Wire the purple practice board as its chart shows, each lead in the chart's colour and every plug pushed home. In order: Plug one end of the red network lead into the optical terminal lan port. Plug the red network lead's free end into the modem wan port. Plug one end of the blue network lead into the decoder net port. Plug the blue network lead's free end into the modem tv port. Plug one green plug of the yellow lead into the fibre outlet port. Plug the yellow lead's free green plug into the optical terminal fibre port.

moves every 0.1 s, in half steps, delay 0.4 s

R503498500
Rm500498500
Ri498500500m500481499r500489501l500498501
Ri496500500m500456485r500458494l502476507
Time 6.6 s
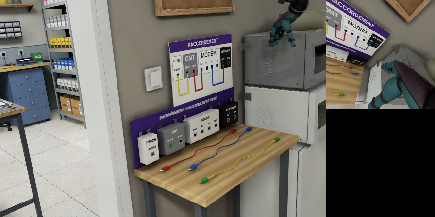C515 R619525576500600500458500591096t515488623i521606624m504606625r487607622l472604602e695440497

Ri495500500m502444462r502436467l506446496
Rm502457456r503447447l507438468
Ri498500500m502481467r502475452l504461454
Rm501495486l501487464
Rm500498493l501500483
Rm500500495r500500498l501500495
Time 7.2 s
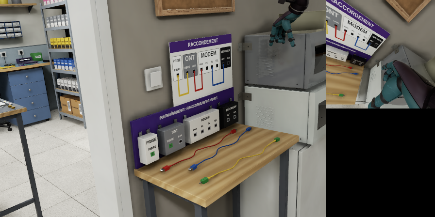C515 R619525576500600500458500591081t515488623i518606624m504563611r488565615l474579609e694440497

R502494499l501500496
R502480499l500500498e500482500
R502462499e502464499
R504444499e502450499
R504436499e503446497
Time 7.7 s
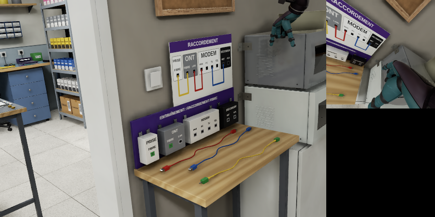C515 R619525576500600500458500591072t515488623i516605624m506543575r490540567l479539561e694440497

R504438499e503446497
R503444500e500446500
R503458500e495446504
R503474500e495460504
hold
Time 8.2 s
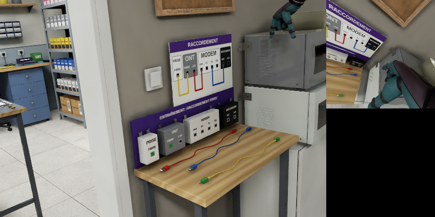C515 R619516576500600500458500591072t515488623i516605624m506544574r490540567l478539560e695433497

hold
hold
hold
B500502501
B500509505
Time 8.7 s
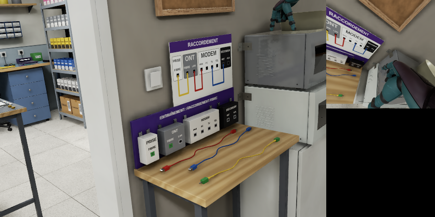C515 R619509576500600500458500591072t515488623i516605624m506544574r490540567l478539560e694424498

B499520511
B498531518
B497540523
B497548527
B497555531
B496560534
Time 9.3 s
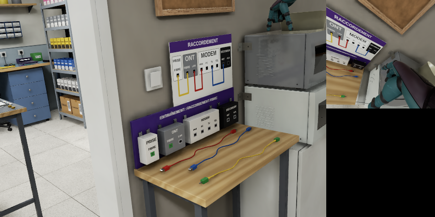C515 R613509572500600500456500590072t515488623i516605624m506544574r490540567l478539560e691424496

B495563536
B495565537
B496565537
B496563535
B496559533
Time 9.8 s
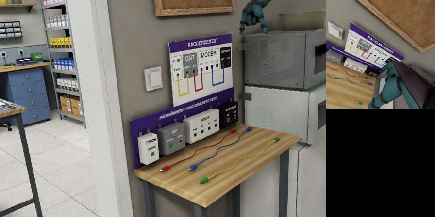C515 R579509548500600500446500584072t515488623i516605624m506544574r490540567l478539560e667424481

B496554531
B497548528
B498540523
B498530517
B499520511
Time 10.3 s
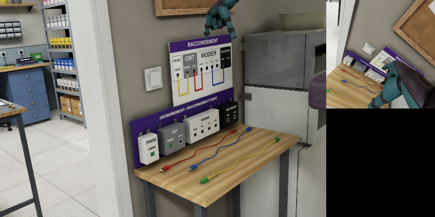C515 R542509513500600500435500576072t515488623i516605624m506544574r490540567l478539560e639424460

B500510506
hold
hold
hold
hold
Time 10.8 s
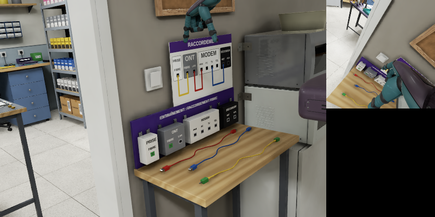C515 R527509495500600500431500572072t515488623i516605624m506544574r490540567l478539560e624424445

R496512501498502501500t500502501i500498501
R490528508494506502500t500512501i499489501
R480558516490512506500i499489501
R471584520486518508500t500513501i500486501
R468606523485520510500i500488500
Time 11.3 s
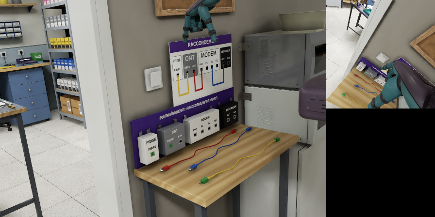C515 R526509494500600500430500572072t515488623i516605624m506544574r490540567l478539560e623424445

R466616524483522511500t500505498i500487500
R471622524483520513500t500509500i500489500
R474624523485520512500t500511500i500488500
R476626522486518514500t500512500i500488500
R477624519487518516500t500509500i500489500
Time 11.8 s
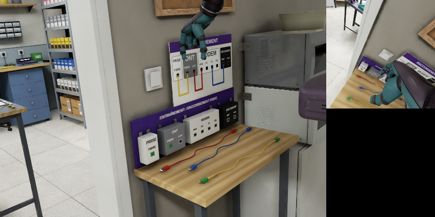C515 R520524497496600492438504578047t515503625i515587626m506544574r490540567l478539560e613424450

R480624520487516518500t500509500i500495500
R483624522490516519500t500509500i500497500
R483624524490514519500t500501499i500496499
R483624524491512521500t500505499i501490498m500500499r500501498l501501498
R484624525490512523500t500501500i500498500m500500501r500500499l501500500
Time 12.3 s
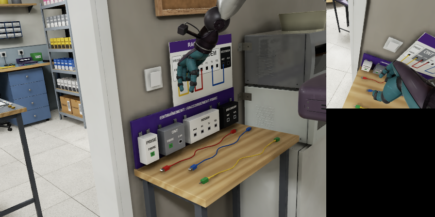C515 R514550502485597482449508586024t515517625i515569626m506544574r490540567l478539560e590430458

R485626527491510527500t500509499i500495499m500500499r500500499l501500499
R485626527490508530500t500502500i499505501m500500501r500500501l500500501e399630543
R484626530491508531500t500501500
R482626531490506536500
R481624533490504540500
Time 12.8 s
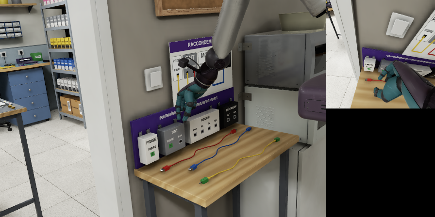C515 R509577506470592476456509589014t515524624i516563625m506544574r490540565l479539559e562447460

R481616533490502542500e463658583
R481602533492500541500
R486578525496500534500
R489552517497500525500
R495526508
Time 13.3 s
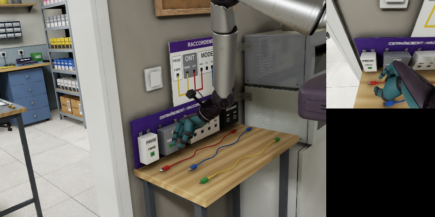C515 R503603512448580471457505590014t515526624i515567625m506544574r490540566l479539560e544476472

R498510505
hold
R503500501501500502500
hold
hold
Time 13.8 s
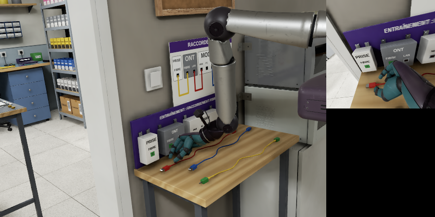C515 R500616516434568468457500590014t515526624i515567625m506544574r490540566l479539560e542499484

hold
R497502499
R492510495
R484520491
R478528487
R476528488
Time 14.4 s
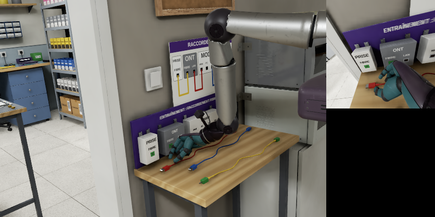C515 R500616516433567468457500590014t515526624i515567625m506544574r490540566l479539560e542500484

R481524488t500504500i500495500
R486514492
R493510494i500495500
Rt500504500i501495500
Ri501495500
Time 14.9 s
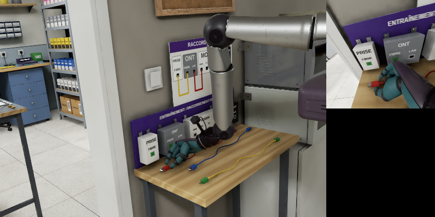C515 R495621514433567468457500590014t515526624i515567625m506544574r490540566l479539560e541504484

Ri501495500
Rt499499500i500499500
Rt500506498i501492497m500500499r500500499l500500499
Rt500513496i502486495m500500497r500500497l500500497
Rt501518494i503482493l501500497
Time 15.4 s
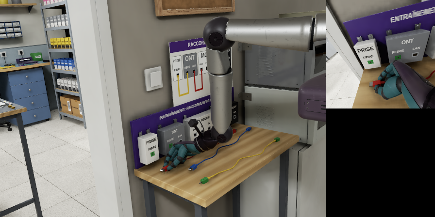C515 R494623513433567468457500590005t516531624i516560626m506544574r490540566l479539560e541506483

Rt500512497i501489496m500500497r500500497
Rt500508498i501494498m500500497r500500497l501501498
R503498501498502501500m500500497l501500498
R509494495498504501500m500500497r500500497l500500498
R517486487500510500500i501493498m500500497r500500497l500500498e494486485
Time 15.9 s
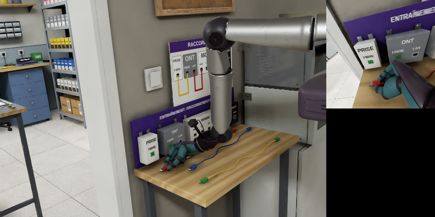C515 R494623513433567468457500590003t516532624i516556625m506544572r490540564l478539557e541506483

R527476477500526500500e486476463
R537470467500546500500m500500497r500501498l500501498
R548468463498562501500i501492497m500500497r500501498
R553468460498572501500t500510498i501490497l500501498
R560472462498576501500t501512497i502488496m500501498r500501498
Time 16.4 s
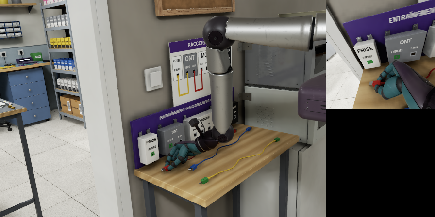C515 R495622512432567470460500592004t516532624i516557625m506544567r490540560l479540554e541505482

R564476465498578501500t501514496i502487495l500501499
R567480468497578499500t501516495i503486494r500501499
R568484472497578499500t501517494i503484493m500500499r499502499
R569488474497578499500i503485494
R571492477499578498500
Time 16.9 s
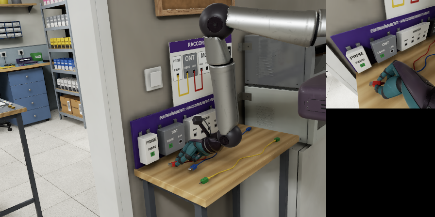C515 R503616507425566498499501600003t516532624i516557625m506544564r490541557l478541552e537497470

R568496483497578499500
R569496489497576499500
R571494512497566499500e507496525
R573492539500552500500e511494541
R548490580500534500500e517488551
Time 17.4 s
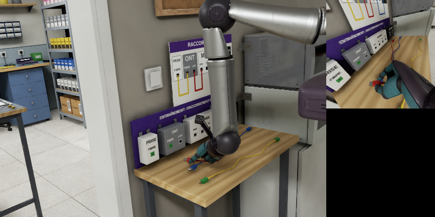C515 R519613502438567541556502583003t515533624i518557625m506545563r489543556l478542551e536493463

R511488613t502515495i501486494e522490564
R468492630t502509498i500491497e522496564
R438494631t502507498i500494498e521506561
R427498611t501508498i500493498e517514549
R432498590t501510497i501491497e512518536
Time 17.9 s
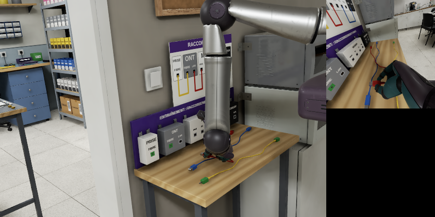C515 R532612508457568560583503556003t515533624i518557625m506545563r489543556l478542551e538492469

R448498560t500512496i501489496
R467498538t501514496i502487495
Rt500509497i501491497
R495498508t500507498i501493498
hold
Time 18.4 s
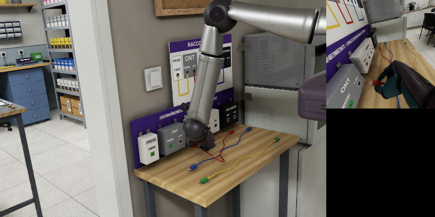C515 R519611534459568561585503553004t517532624i516557625m506545563r489543556l478542551e542493481

Rm500500501
hold
hold
hold
hold
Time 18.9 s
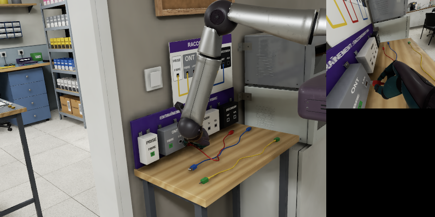C515 R516611537459568561585503553004t517532624i516557625m506545563r489543556l478542551e542495483

R504498499
R506498498
hold
Rt498507498r500500501
R503498501
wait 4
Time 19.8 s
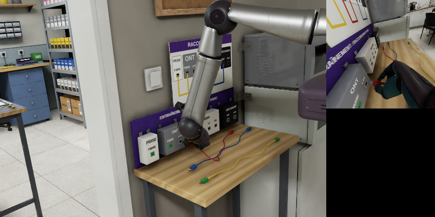C515 R516611537459568561585503553004t516532624i516557625m506545563r490543556l478542551e542494483

R500496500499504496500
R496496501500506494500
R493496505500506494500
R491496510
R491498510
R492498512
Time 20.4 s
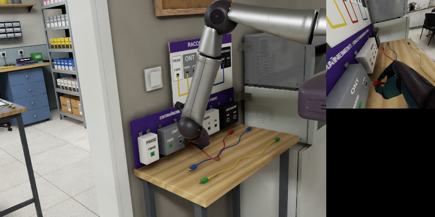C515 R516611537460568561585502552004t515532624i516557625m506545563r490543557l478542551e542494483

R495498508
R495498508
R496498506
Rt501507498
R500500504t503509498i502490497
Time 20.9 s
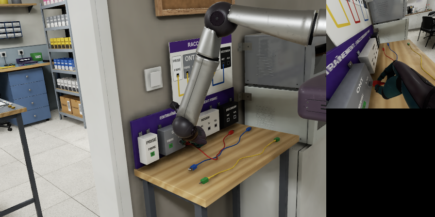C515 R514610539463569562586500551004t515532624i516557625m506545563r490543557l478542551e543496484

R500500504500500500500t503510497i502489496r500500499
Rt503512497i502487495m500500499
R501498502t503513496i502485494
R501498502t504515495i503484494
Rt504516495
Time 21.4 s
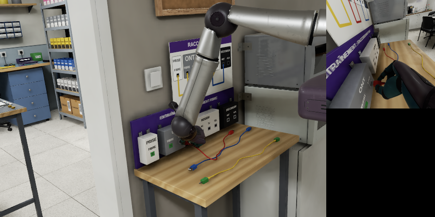C515 R513610540463569562586500551003t514533624i516558626m506545563r490543557l478542551e543496484

R499498503t505525490i505475488m500500501
R496498506499502503500t506534484i506466481
R492498507498504505500t506534483i506466480
R489498511498506505500i507465480
R485498512498506505500t507534484m500500499
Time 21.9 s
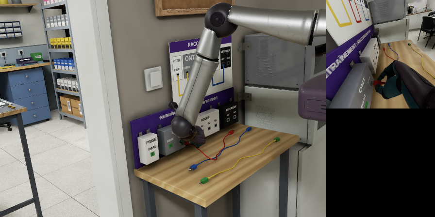C515 R513610540463569562586500551002t514533624i517557625m506545563r490543556l478542551e543496484

R485498512498506505500
R482496515498504505500
R481498518
R477498519t509532484
R479498517
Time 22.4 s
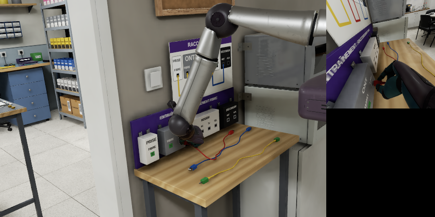C515 R512610541464570562588503548001t513535623i516557625m507545563r490543556l478542551e543497485

Rt507532484
R484500515
R491500510
R498500505
R500500504
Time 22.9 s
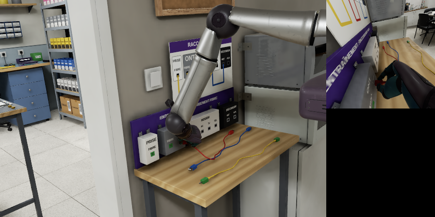C515 R510610542465570562589504546000t511538622i516559626m507545563r490543556l478542551e544498486

R500500504
hold
hold
hold
R500500504t504516494i503480492
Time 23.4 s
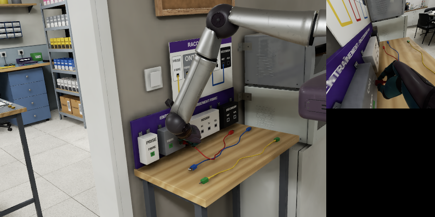C515 R510610542464570562589505546000t510538622i516559626m507545563r490543556l478542551e544497486

R503500501t500501500i500499500
R504500499t500498500i500502500
R507498495t500496500i500504500
R512488487t502491500i500509499m500500502r500499502l500499501
R519474476501498497500t504489502i499509499m500497504r500498504l500500503
R531456469501488487500t504493502i499505499m500500506r500499503l500499503
R544448468502476471500t503497502i499500500m500500506r500499506l501497504
R559450486501464457500t502500501i500498500m500500506l501498505
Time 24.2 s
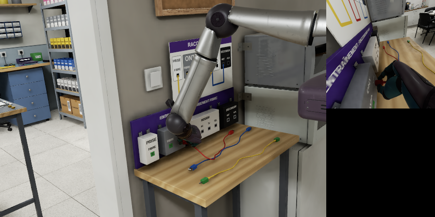C515 R510610542464569562588505546003t509535622i516562626m507545563r490543556l478542551e544497486

R569458506502456448500m500500505r500499505l500500503
R573472528502452444500m500499504r500500502l500501503
R572484543503450441500m500500502r500500502l501500502
R571494552503452441500m500500502l501500501
R569498557503452441500l501499501e501500502
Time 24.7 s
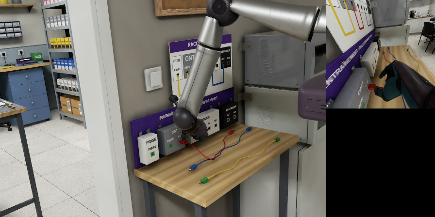C515 R517602537466574559582493556015t514526624i515568625m507544570r490541563l478539556e545487483

R567500558503452441500
R567500558503450441500
R566502556503450441500
R569502557501450442500
R569502557501452442500
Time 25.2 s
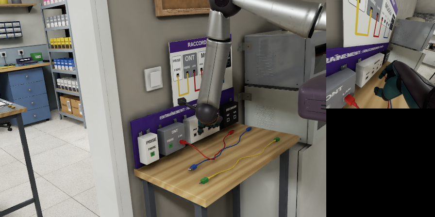C515 R532599545480584551549464579014t515526625i515568625m507543574r490540566l479539559e547482483

R567500558502452444500
R566502556504452443500
R566502554504450443500
R568504555503450441500
R566506556501450442500
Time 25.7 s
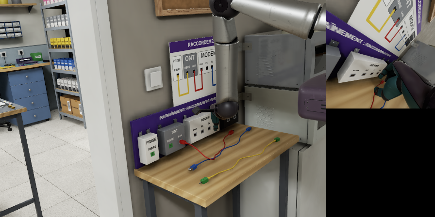C515 R546600557500588548498452588014t515526625i515568625m507543574r490540566l479539560e547484485

R561514558501452442500
R553526561501452442500
R536540561504450443500
R520552557502450444500
R499562548502456450500
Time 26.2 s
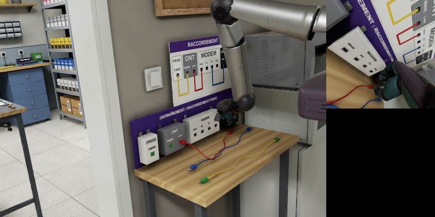C515 R560601569518582554449461577014t515526625i515568625m507543574r490540566l479539560e548488490

R487562539503464456500
R482550526502476471500
R485534516
hold
hold
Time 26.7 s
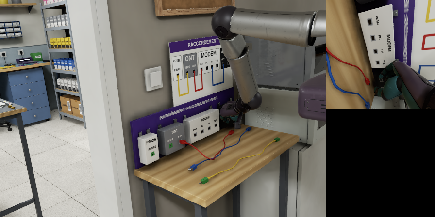C515 R567608581529572563417486555014t515526625i515568625m507543575r490540566l479539560e549500496

hold
R502500499
hold
hold
R505504502
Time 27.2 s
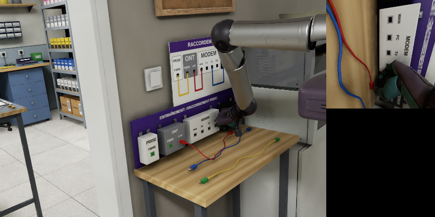C515 R564616586532567567410500543014t515526625i515568625m507543575r490540566l479539560e548508496

R509510507
R514520514500502500500
R518528519
R517528521498502501500
R515524518t500506500i500495500
R509516514
R507510508t500506500i500495500
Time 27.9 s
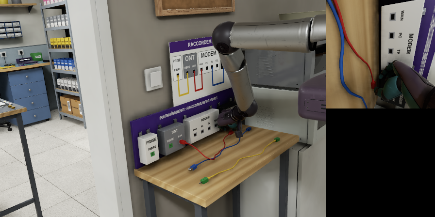C515 R565618588532567567410500543014t515526625i515568625m507543575r490540566l479539560e549510497

Rt500505500i500495500
Rt500505500i500495500
Rt501505500i501495500
Rt500502499i500498499
Rt501508497i501492497m500500498r500500499l500500499
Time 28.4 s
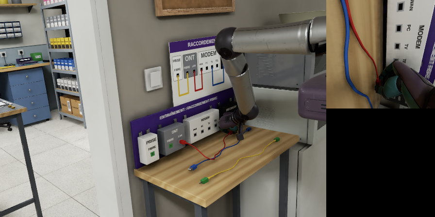C515 R567623591532567566410500544006t515532625i515563625m507543575r490540566l479539560e552514501

Rt502514495i503486495m500500497r500500497l500500497
Rt501513496i502488496l501500497
Rt501507498i501492498m500500497r500500497
R505494496500498500500t501509497i501490497m500500497r500500497l501501497
R509482490500494500500t501507498i501492498m500500497
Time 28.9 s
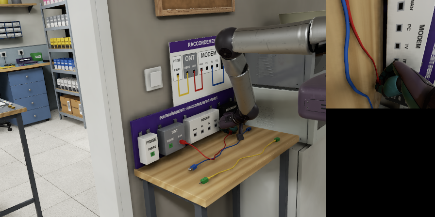C515 R567623591532567566410500544002t515535624i516560625m507544574r490540565l479539559e552515501

R513460478502482499500m500500497r500500497
R515438460502464499500i501493498m500500497r500501497l500500498
R505430436501446502500m500500497l500500498
R489436416499436503500t501509497i501491497m500500497r500501498
R469452403499432503500t502511496i502489496m500500497r500501498l500501498e491474486
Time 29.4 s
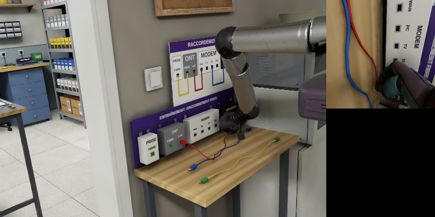C515 R568621590531567567409500542002t515535624i516560625m507544569r490540561l479540555e552514501

R454468397499430503500t502513496i502488496e483496479
R446478397499428503500t502515495i502487495m500501498
R442482398498428501500t502517495i502485495r499501499l500501499
R440482399498428501500t502517494i503484494
R437482402499428503500
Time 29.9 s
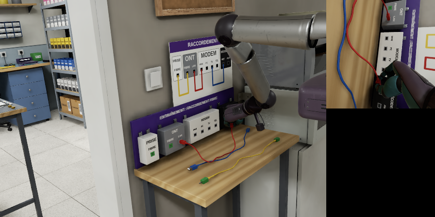C515 R565609576503566575400499504001t515535624i516559625m507544565r490541557l479540552e552505501

R429484416499428503500r500501499
R417484440499428503500
R412488471501436502500
R423492506500448500500
R443496524500466500500
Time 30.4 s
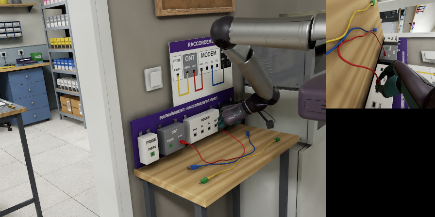C515 R551605555465567566411499455001t514536624i516559625m507545563r490542556l478542551e548506495

R466498528e506516510
R482498520t503511496i501489496m500500499e505510509
Rt502507498i500493498e501510502
Rt503507498
R500498500m499500501
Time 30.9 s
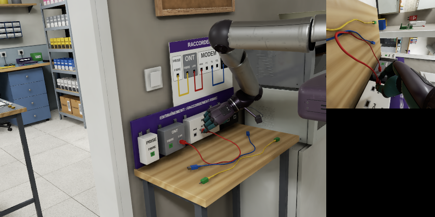C515 R535603551443567548434499424001t514536624i516559625m507545563r490543556l478542551e546508493

Rr500500501l500500501
hold
hold
R502506499498498501500
R502514499
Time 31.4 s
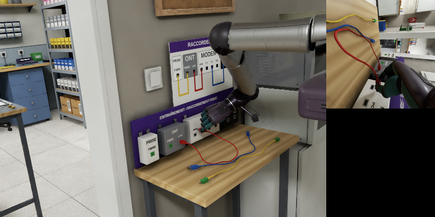C515 R533603553442567547436498424002t516535624i516559625m507545563r490543556l478542551e547510494

R501528502498496501500
R497536503
R494532507
R491522510t500508498l501500500
R492510512
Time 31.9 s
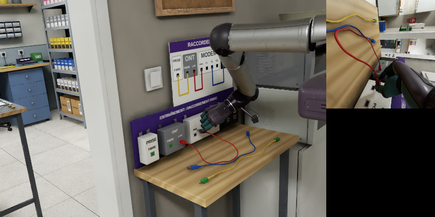C515 R533605553442567546436498423002t516535624i516560625m506545563r490543557l478542552e547511494

R493504509
R493500509
R493498509
hold
R498498505
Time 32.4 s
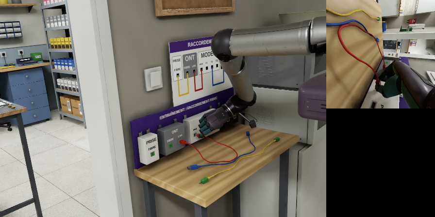C515 R531610555441567546437497422002t515535624i516560625m506545563r490543557l478542552e548515496

R497498503501498502500t501509497i501491497
Rt501511496i502489496r500500499
Rt501513496i502487496m500500499
Rt501514495i502486495l500500499
Rt501516495i502485494
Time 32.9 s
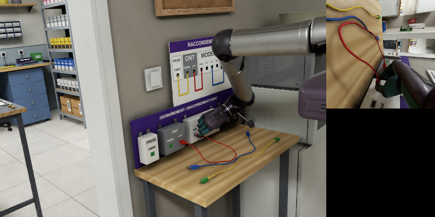C515 R530610556441567545437497422002t515535624i516560625m506545563r490543557l478542552e549515497

Ri503484494
R499498503502500499500t503526489i505475488m500500501l500500501
R496498506504496499500t504535482i507467482
R493496509505494496500
R492496512507492495500t504535482i507467481l501500500
R489496515507494495500i507466481m500500499
